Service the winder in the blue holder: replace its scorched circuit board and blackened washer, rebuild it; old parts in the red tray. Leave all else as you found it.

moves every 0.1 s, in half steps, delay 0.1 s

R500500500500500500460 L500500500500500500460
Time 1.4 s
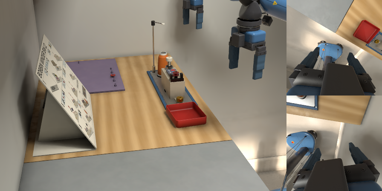C524 R555625719500600500452500588094e613576665 L573614533500600500453500588094e650576535

R505500485500502500460 L515506498500504500460
R514502464500508500460 L535514493500510500460
R524504438500514500500 L558524489500518500500
R532506416500518500460 L580530486500524500461
R537506404500520500466 L593534485500530500500
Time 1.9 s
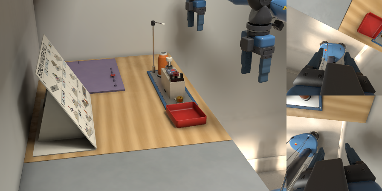C524 R558626709500600500459500591062e617580659 L582618532500600500462500592063e657580535

R538508402500520500500 L598534485500532500500
R538510402498522501500 L599530486500532500500
R538510402497522499500 L599526486499534498500
R536510403499520498500 L599522486499536498500
R535510401499522498500 L600520485499536498500
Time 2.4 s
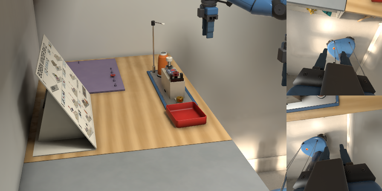C524 R569629682500600501478499598036e633589642 L609626528500600500492500600045e683589535

R537508400498522501500 L602514484500534500500
R538508399498520501500 L603510482502534499500
R538508402498520501500 L599506484499532498500
R536508403499522498500 L595502484499530498500
R536508403499520498500 L580500486499526498500
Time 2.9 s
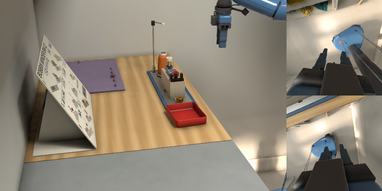C524 R579631654500600501499499600036e651591630 L637629524500600500525500597045e711590538

R538508402498520501500 L559500491500520500500
R538508402498520501500 L534500494500512500500
R538508402497520499500 L512500497
R537508400497520499500
R537508400498520501500 L500500500
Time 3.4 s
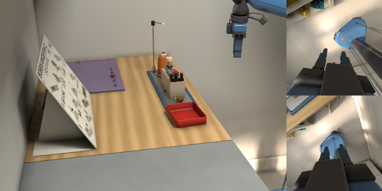C524 R590633628500600501518499598036e667589631 L648629522499600500537500593045e723587543

R538508402498520501500
R538508402497522499500
R539508401497522499500
R539508401497522499500
R538510399497522499500
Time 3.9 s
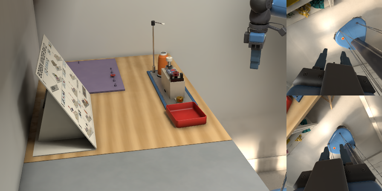C524 R601635601500600501538499593036e668588642 L648629522500600500537500593045e723587543

R540510398497522499500
R540510398497522499500
R541510400499522498500
R539508403499522498500
R537508404497520499500
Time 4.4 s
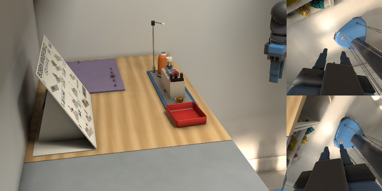C524 R612637574500600501556499583036e656590641 L648629522500600500537500593045e723588543

R532506419497516499500
R524504438499514498500
R515502461
hold
R501500497
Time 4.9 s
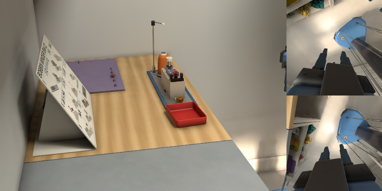C524 R619639558500600501566499575036e649591631 L648629521500600500537500593045e723588543

hold
R500500500498502501500
B501500498
R499500498500500500500 B505499492
B509498484
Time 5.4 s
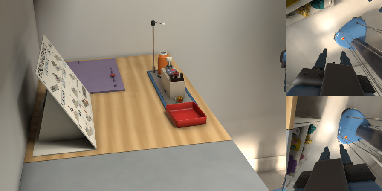C524 R619639558500600500567500574036e649591631 L648629522500600500537500593045e723588543

R497500499 B514497476
B518496468
B522494461
B526493454
B530492448
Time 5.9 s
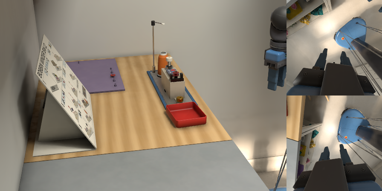C524 R605639564500600500575500566036e644591633 L630629525500600500548500588045e710587538

B532491442
B534490437
B537490433
B539489429
B540488427
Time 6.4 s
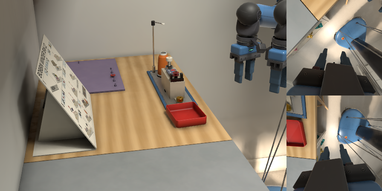C524 R582639582500600500589500546036e636591640 L596629538500600500567500574045e678588532

B542488426
B542488425
B541488425
B541488426
B540489428
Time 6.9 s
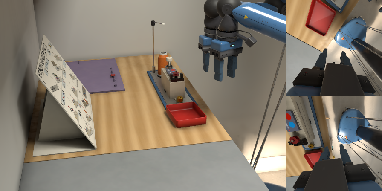C524 R559639611500600500598500519036e628591650 L561629564500600500585500552045e638588535

B538489430
B536490434
B534491439
B531492444
B528493450
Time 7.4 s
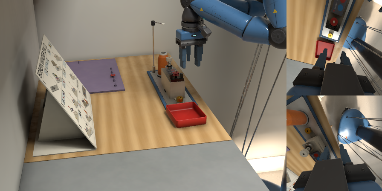C524 R547639640500600500600500494036e624591661 L537629595500600500596500529045e603588548

B525494456
B521495463
B516496470
B512497478
B508498486
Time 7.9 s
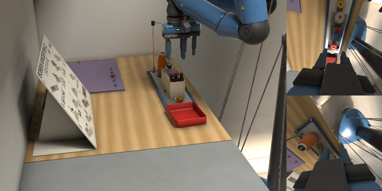C524 R544639659500600500598500479036e623591669 L527629615500600500599500514045e584588560

hold
hold
hold
hold
hold
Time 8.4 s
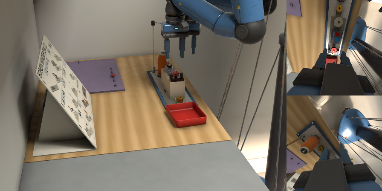C524 R544639660500600500598500478036e622591670 L527629617500600500599500513045e582588562

hold
hold
hold
hold
hold
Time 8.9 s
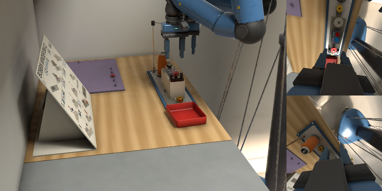C524 R544639660500600500598500478036e622591670 L527629617500600500599500513045e582588562

hold
hold
hold
hold
R486510492500498500500 L502518487500498500479
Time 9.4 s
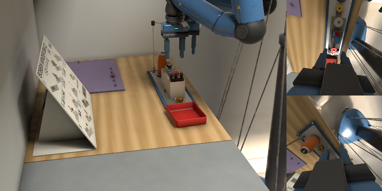C524 R544639660500600500598500478036e622591670 L527629617500600500599500513045e582588562

R469524483 L505536476500494500500
R455532478500496500500 L506544478
R446534478500494500500 L503542485500496500500
R449532484 L500536493
R456528491 L501530497
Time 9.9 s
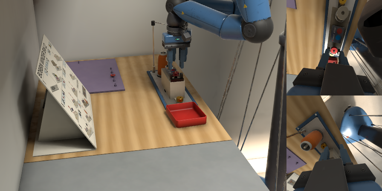C524 R533646656501600500598500481036e613590668 L528639613500600500599500516027e586586559

R459526494 L500516500
R460524495 L500504500
R463522496
R467518499
R481510499
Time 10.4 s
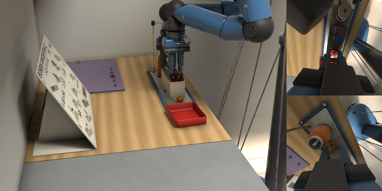C524 R522653654501600500598499481036e602588667 L528642613500600500599500517024e587586559

hold
hold
L503500501500500500476
hold
hold
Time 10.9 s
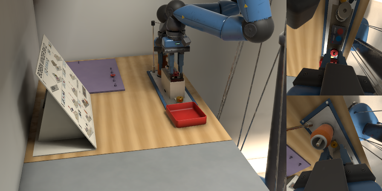C524 R521654654500600500598500481036e599588666 L528642613500600500599500517024e587586559

hold
hold
hold
hold
hold
R500510500500514500500
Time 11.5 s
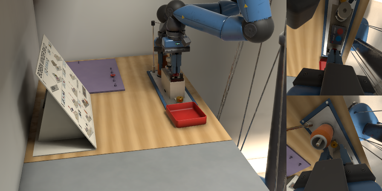C524 R521654654500600500598500481036e599588666 L528642613500600500599500517006e587586559

R500520500500530500500
R498524501500536500500
R498526501500536500500
R499524498500536500500
R499520498501534502500
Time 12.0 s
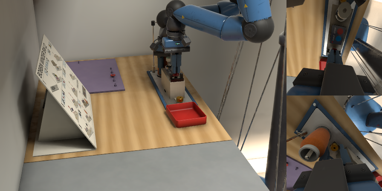C524 R521660654501600500589499454036e598587666 L528642613500600500599500517006e587586559

R500512500501520502500
hold
hold
R500500500500500500464
hold
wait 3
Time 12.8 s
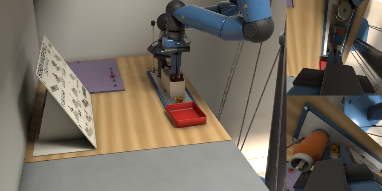C524 R521662654500600500583500444036e598587666 L528642613500600500599500517006e587586559

hold
hold
hold
hold
R500504500
R500508500 L500498500
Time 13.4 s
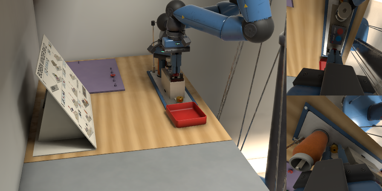C524 R521662654500600500583500444025e598587666 L528642613500600500599500517006e587586559

R500514500 L500492500
R500518500 L498486501
L498484501
L496480500
L496476500
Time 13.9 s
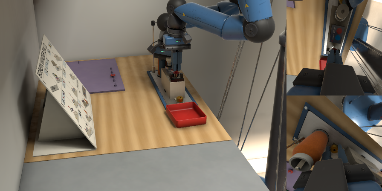C524 R521662654500600501583500444025e597587666 L528639613500600500599500516006e587586559

L497472502
L498480501
hold
hold
hold
L496500500
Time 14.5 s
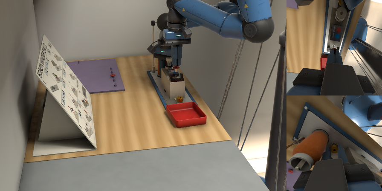C524 R521662654500600501583500444025e597587666 L528634613500600500599500517006e586586559

hold
L491500501
hold
hold
hold
R500514500 L477496488
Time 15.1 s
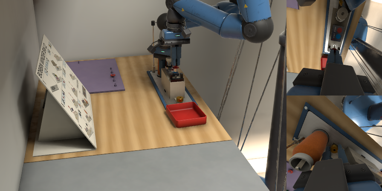C524 R521662654500600501583500444025e597587666 L528634613500600500599500517006e586586560

R500510500 L457490474
R500504500 L437488463
R500500500 L423490452498500501500
L418498446
L418510443
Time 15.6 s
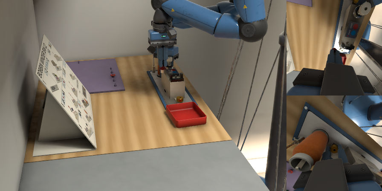C524 R521662654500600500583500444025e598588666 L512632603500600501599500517006e585588569

L420522442
L423534443
L427546446
L429554449
L435558452
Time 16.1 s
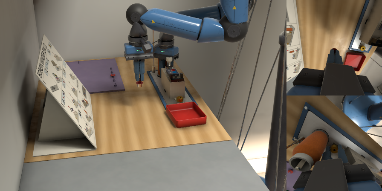C524 R521662654500600501583500444025e598587666 L491641588500600501599500517006e572591578

L443560457
L460560470
L477558484
L490548494
L497536499
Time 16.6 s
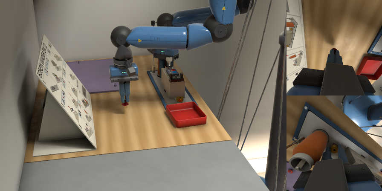C524 R521662654500600501583500444025e598587666 L480657579500600500599500517006e560591579

L500524500
L500516500500500500524
L500508500
hold
hold
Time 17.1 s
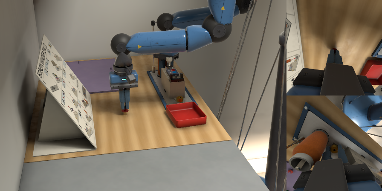C524 R521662654500600501583500444025e598587666 L480662579500600500599500517006e559591579

hold
hold
hold
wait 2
L503500501
L504500500
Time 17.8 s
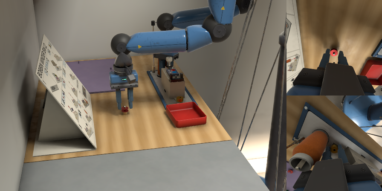C524 R521662654500600500583500444025e598587666 L480662579500600500599500517030e559591579

hold
hold
L500478500
L501458502
L501454502
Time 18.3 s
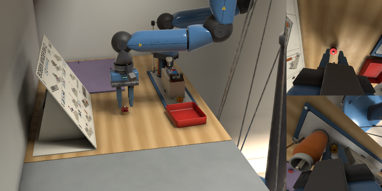C524 R521662654500600501583500444025e598587666 L480659579500600500599500517030e560591579

L504460500500500500504
L515474503500504500500
L531486510499508498500
L553488515496510498500
L572486520496514498500
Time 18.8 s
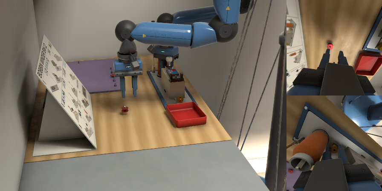C524 R521662654500600501583500444025e598587666 L485651581500600499599500513030e564591579

L584484525496516498500
L590484527496518498500
L592486527496518498500
L591492528496518498500
L590500531502518499500
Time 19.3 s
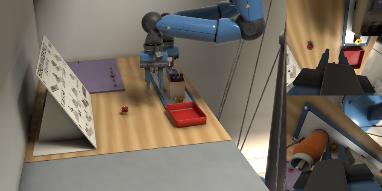C524 R521662654500600500583500444025e598587666 L509647588501600495600498497034e585589575

L585508531507518500500
L574514528510516501500
L558520524508512502500
L537530516504508500500
L518534508
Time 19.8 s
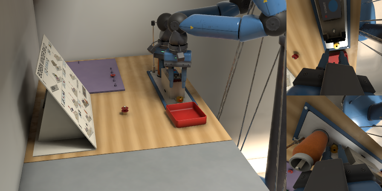C524 R521662654500600501583500444025e598587666 L529650595500600499598500482034e601582563

L506522503
hold
hold
hold
L500510500500514500500
L500522500500530500500
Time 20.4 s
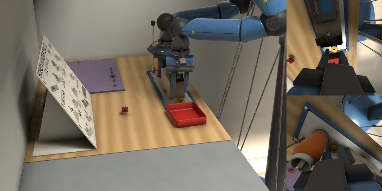C524 R521662654500600500583500444025e598587666 L530654596500600500598500482034e601581561

L500526500500536500500
L501524502501536502500
L501524502501536502500
L502522499500534500500
L500512500500520500500
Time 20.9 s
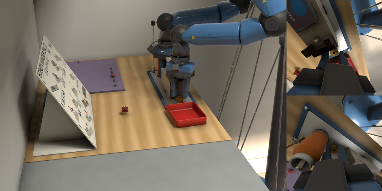C524 R521662654500600500583500444025e598587666 L531661596500600500588500452034e600582561

hold
hold
L500500500500500500466
hold
hold
hold
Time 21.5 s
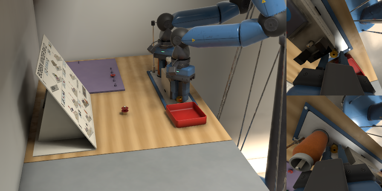C524 R521662654500600500583500444025e598587666 L531663596500600500583500444030e600582562

hold
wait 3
R500498500500458500500 L500498500500458500500
R500498500500418500500 L500498500500416500500
R500498500500402500500 L500498500500402500500
R500500500500402500500 L502500499500404500500
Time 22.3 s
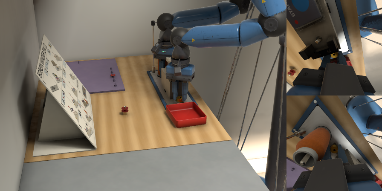C524 R521662654500600501596500471024e598587666 L531662596500600500596500472024e600582561

R500500500500402500500 L502500499500402500500
R500500500500402500500 L502500499500400500500
R500500500499402498500 L502500499500402500500
R500500500499408498510 L502500499500410500510
R500500500500440500500 L502500499500440500500
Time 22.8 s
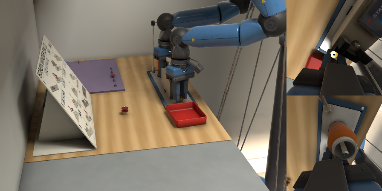C524 R521662654500600500580500559023e598587666 L530662596499600500580500560023e599582561

R500500500500480500500 L502500499500480500500
R500500500500534500500 L502500499500534500500
R500500500500576500500 L502500499500576500500
R502500499500594500500 L500498500500594500500
R502498499500598500500 L500498500500598500500
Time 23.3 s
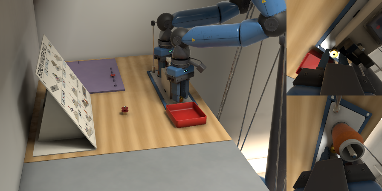C524 R521662654500600500582500558033e598587666 L531662596500600500581500558033e600582561

R500498500500598500500 L500500500500598500500
R500500500500596500500 L500500500500598500500
R500500500500596500500 L498500501500596500500
R500500500500592500467 L500500500500590500467
R500500500500560500500 L500500500500560500500
